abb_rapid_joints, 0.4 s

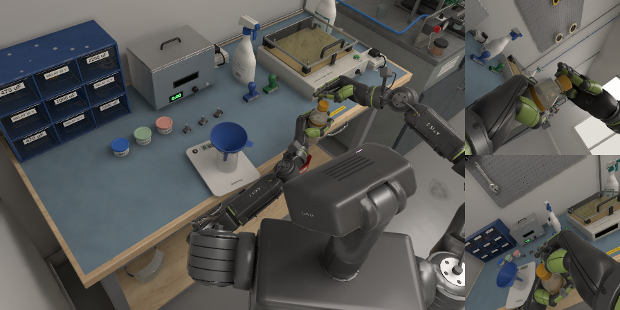R joints 88 38 -77 84 -62 36 -140, 581 -11 273, -21 87 -44, 97 24 1, 0, tips 17 59 115, 25 53 126, 5 43 119, -10 43 56, -22 42 51. L joints 31 10 -44 99 -44 -28 157, 584 -53 200, 49 -85 19, -85 -52 -12, 1, tips 14 -31 121, 21 -54 122, 5 -40 117, -11 -43 116, -28 -58 108. Torso joints 441. Camera -297 184 1004, 65 3 -76, 10 -99 5
T_ROB_R: MoveAbsJ [87.5,38.2,-77.2,83.7,-62.3,36.2,-139.6], vmax, fine, tool0;
T_ROB_R: g_MoveTo 0.0;
T_ROB_R: Set_thumb [17.3,59.0,115.1];
T_ROB_R: Set_index [25.4,52.6,126.0];
T_ROB_R: Set_middle [5.2,42.7,119.4];
T_ROB_R: Set_ring [-10.1,42.8,56.3];
T_ROB_R: Set_little [-21.7,42.2,51.1];
T_ROB_L: MoveAbsJ [31.2,10.5,-44.2,99.1,-43.8,-28.2,156.8], vmax, fine, tool0;
T_ROB_L: g_MoveTo 1.3;
T_ROB_L: Set_thumb [13.8,-30.8,120.8];
T_ROB_L: Set_index [21.4,-53.7,122.3];
T_ROB_L: Set_middle [5.0,-40.4,117.0];
T_ROB_L: Set_ring [-11.2,-43.4,115.8];
T_ROB_L: Set_little [-28.3,-58.2,107.9];
Set_torso [440.7];

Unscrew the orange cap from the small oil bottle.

T_ROB_R: MoveAbsJ [87.9,38.3,-77.2,83.5,-62.2,36.9,-139.4], vmax, fine, tool0;
T_ROB_R: Set_thumb [18.4,73.9,102.6];
T_ROB_R: Set_index [18.6,30.8,115.0];
T_ROB_R: Set_middle [3.8,35.1,113.5];
T_ROB_R: Set_ring [-10.1,43.8,54.3];
T_ROB_R: Set_little [-21.7,42.2,49.1];
T_ROB_L: MoveAbsJ [31.9,11.3,-44.3,99.2,-41.5,-28.6,157.0], vmax, fine, tool0;
T_ROB_L: g_MoveTo 0.0;
T_ROB_L: Set_thumb [19.9,-74.9,98.6];
T_ROB_L: Set_index [19.9,-34.7,113.8];
T_ROB_L: Set_middle [5.0,-39.2,116.3];
T_ROB_L: Set_ring [-11.0,-42.7,115.5];
T_ROB_L: Set_little [-27.3,-54.3,107.3];
